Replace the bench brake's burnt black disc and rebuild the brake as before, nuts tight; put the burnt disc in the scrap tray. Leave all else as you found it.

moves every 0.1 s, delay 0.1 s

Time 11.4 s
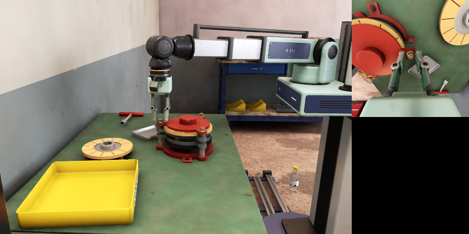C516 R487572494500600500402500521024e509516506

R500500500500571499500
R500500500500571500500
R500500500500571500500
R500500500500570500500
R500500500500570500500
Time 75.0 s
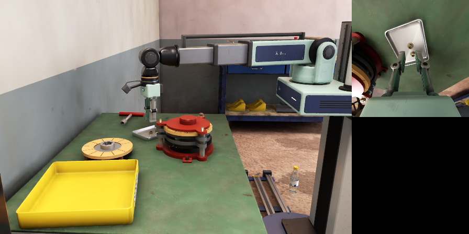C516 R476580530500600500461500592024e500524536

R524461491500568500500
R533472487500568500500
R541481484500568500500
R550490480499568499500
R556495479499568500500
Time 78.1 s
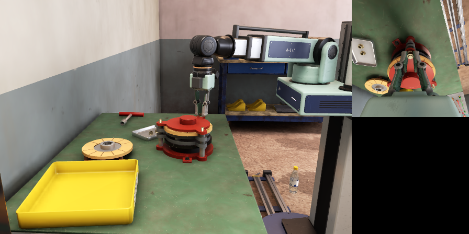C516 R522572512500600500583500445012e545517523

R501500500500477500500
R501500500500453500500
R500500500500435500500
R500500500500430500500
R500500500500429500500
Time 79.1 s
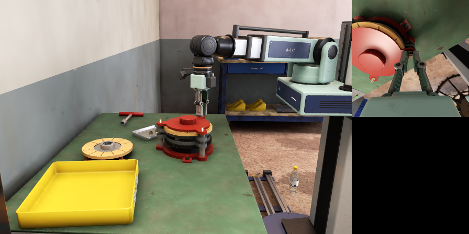C516 R522572512500600500556500583012e545517524

R500500500500429500500
R500500500500429500500
R500500499500430500500
R500500499500429500500
R500500499500429500500
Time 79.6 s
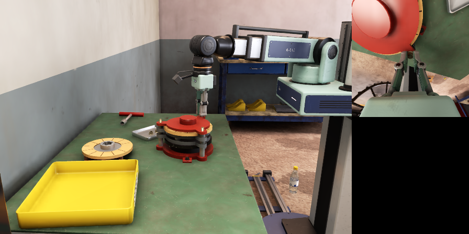C516 R522572512500600500457500590012e545517524

R500500500500429500500
R500500500500430500500
R500500500500430500500
R500500499500429500500
R500500499500429500500
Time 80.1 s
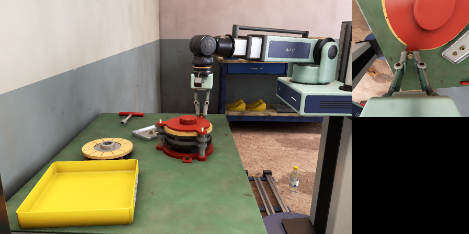C516 R522572512500600500400500508012e544517523

R501500499500429500500
R501500499500430500500
R501500500499429500500
R501500500499429500500
R501500500500429500500
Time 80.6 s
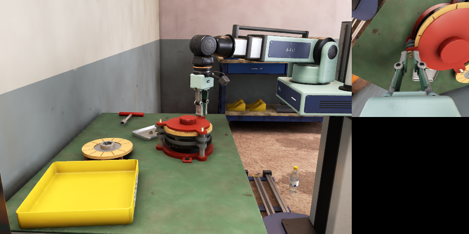C516 R522572512500600500443500418012e545516523

R501500499500432500500
R501500499500443500500
R501500500500458500500
R501500500500475500500
hold
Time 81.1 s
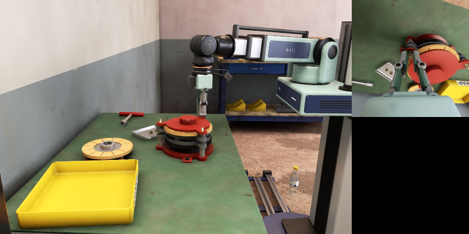C516 R522572512500600500524500403012e545516523

hold
hold
hold
R501500500500501500511
hold
hold
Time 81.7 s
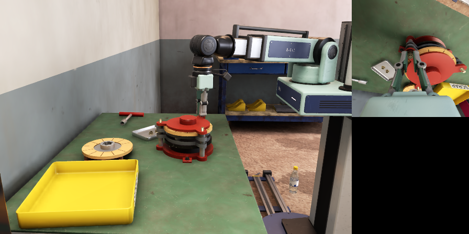C516 R522572512500600500530500405012e545516523

R500500500500500500500
R499500500500512500500
R499500500500534500500
R500500500500556500500
R500500500500567500500
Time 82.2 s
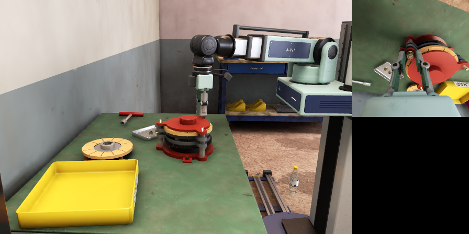C516 R522572512500600500517500401024e545516523

R500500500500570500500
R500500500500570500500
R500500500500570500500
R500500500500571500500
R500500500500571500500
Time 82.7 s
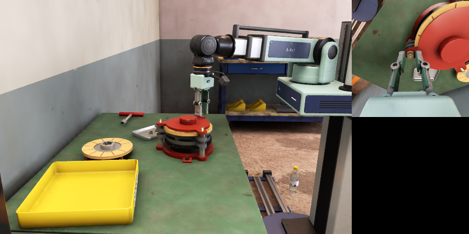C516 R522572512500600500419500441024e545516523

R500500500500571500500
R500500500500570500500
R500500500500570500500
R500500500500571500500
R500500500500571500500
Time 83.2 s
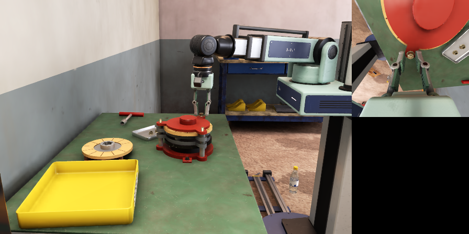C516 R522572512500600500408500540024e545516523

R500500500500571500500
R500500500500570500500
R500500500500570500500
R500500500500571500500
R500500500500571500500
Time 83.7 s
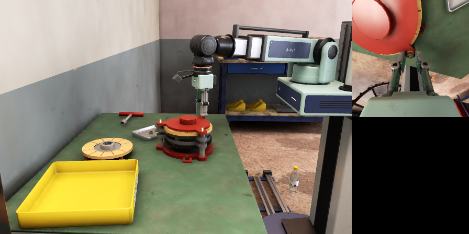C516 R522572512500600500489500599024e545516523

R500500500500571500500
R500500500500570500500
R500500500500570500500
R500500500500571500500
R500500500500571500500
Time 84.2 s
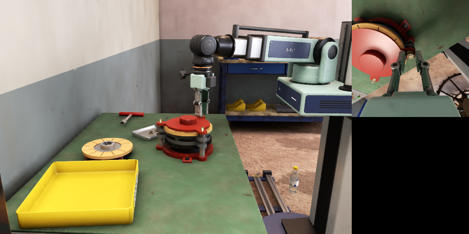C516 R522572512500600500573500568024e545516523

R500500500500571500500
R500500500500570500500
R500500500500570500500
R500500500500570500500
R500500500500561500500
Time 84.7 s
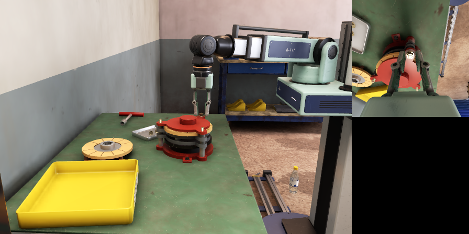C516 R522572512500600500596500471024e544516523

R500500500500544500500
R500500500500525500500
R500500500500511500500
hold
hold
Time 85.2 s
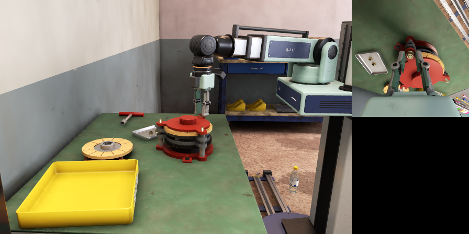C516 R522572512500600500561500421024e544516524

R500500500500500500476
hold
hold
hold
R500500499500488500500
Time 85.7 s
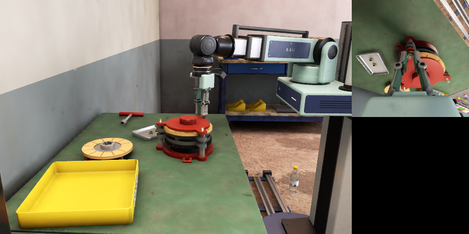C516 R522572512500600500561500421014e544516524

R500500499500465500500
R500500499500445500500
R500500499500433500500
R500500499500430500500
R500500499500429500500
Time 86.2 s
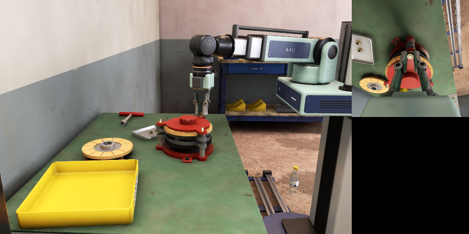C516 R522572512500600500592500461014e544516523

R500500499500429500500
R500500499499429500500
R501500499499429500500
R501500499499429500500
R501500499499429500500
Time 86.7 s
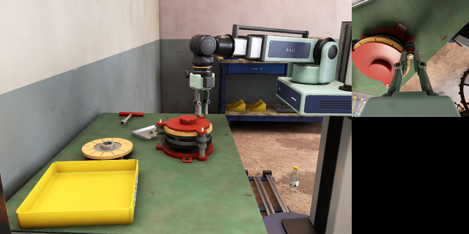C516 R522571512500600500580500560014e544516523

R501500499500429500500
R501500499500429500500
R501500500500429500500
R501500500500429500500
R501500500500429500500
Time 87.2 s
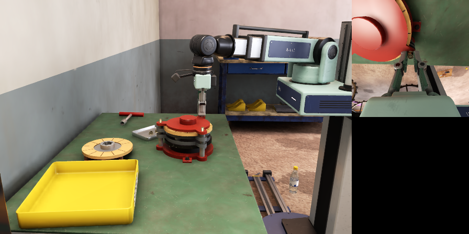C516 R522571512500600500489500599014e545516523

R501500500500429500500
R501500500500429500500
R501500500500430500500
R501500500500430500500
R501500500500430500500
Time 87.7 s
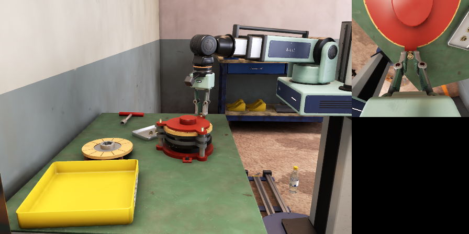C516 R522571512500600500408500540014e545516523

R500500500500429500500
R500500500500429500500
R500500500500429500500
R500500500500429500500
R500500500500429500500
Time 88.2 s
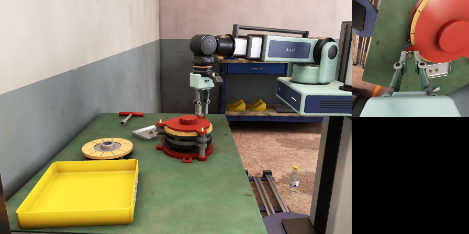C516 R522571512500600500419500441014e545516524

R500500500500430500500
R500500500500430500500
R500500500500439500500
R500500500500456500500
R500500500500475500500
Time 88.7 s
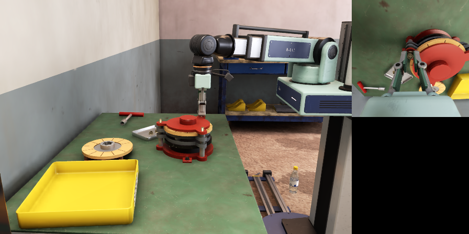C516 R522571512500600500508500400014e545516524

R500500499500489500500
hold
hold
hold
R500500500500500500510
hold
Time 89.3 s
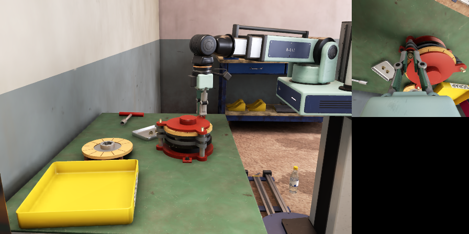C516 R522571512500600500530500405014e545516523

hold
hold
R500500500500512500500
R500500500500534500500
R500500500500555500500
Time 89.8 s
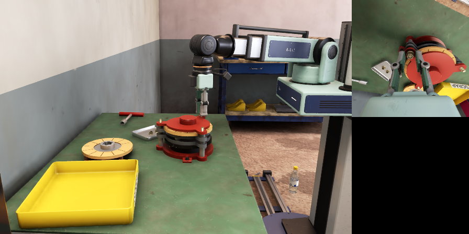C516 R522571512500600500527500404024e545516523

R500500500500567500500
R500500500500570500500
R500500500500571500500
R500500500500571500500
R500500500500571500500
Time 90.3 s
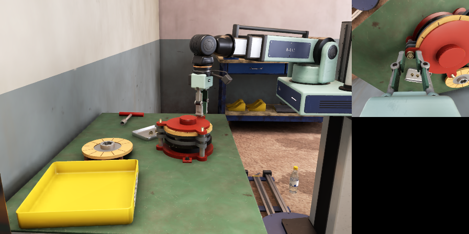C516 R522571512500600500441500419024e545516524

R500500500500570500500
R500500500500570500500
R500500500500570500500
R500500500500571499500
R500500500500571499500
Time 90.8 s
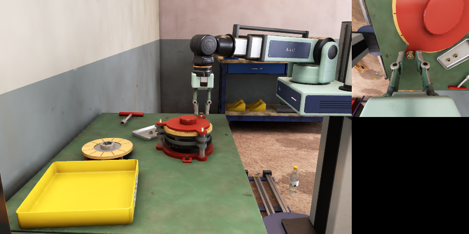C516 R522571512500600500401500510024e545516524

R500500500500571499500
R500500500500570500500
R500500500500570500500
R500500500500570500500
R500500500500571500500
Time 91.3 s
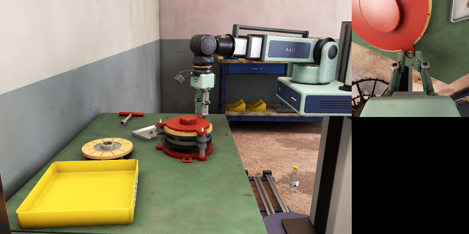C516 R522571512500600500459500591024e545516524

R500500500500571500500
R500500500500571500500
R500500500500571500500
R500500500500571500500
R500500500500570500500
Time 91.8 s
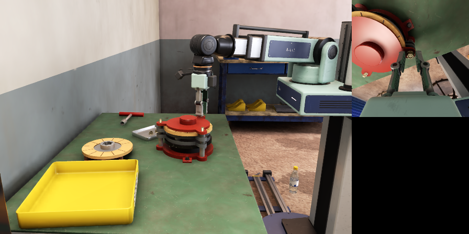C516 R522571512500600500566500575024e545516523

R500500500500570500500
R500500500500570500500
R500500500500571500500
R500500500500571500500
R500500500500571500500
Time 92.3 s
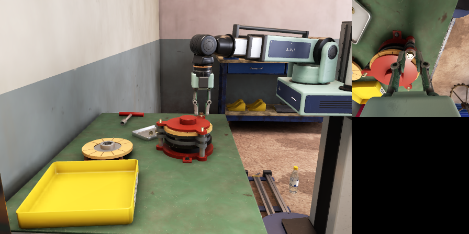C516 R522571512500600500600500491024e545516523

R500500500500561500500
R500500500500544500500
R500500500500525500500
hold
hold
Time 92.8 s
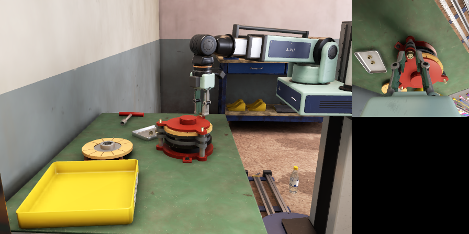C516 R522571512500600500563500422024e545516523

hold
R500500500500500500476
hold
hold
hold
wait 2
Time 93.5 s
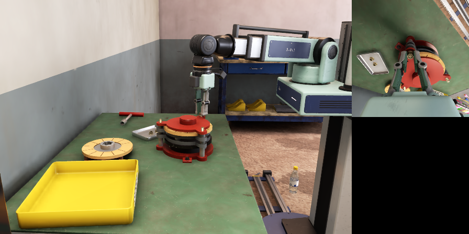C516 R522571512500600500561500420014e545516523

hold
hold
R500500499500487500500
R500500499500465500500
R500500499500445500500
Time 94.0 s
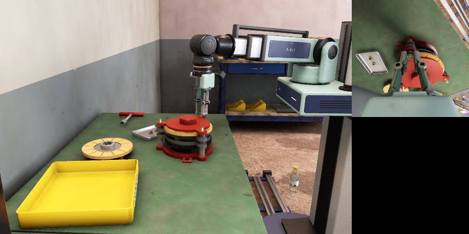C516 R522571512500600500566500425014e545516523

R500500500500434500500
R500500500500430500500
R500500500500429500500
R500500499500429500500
R500500499500430500500
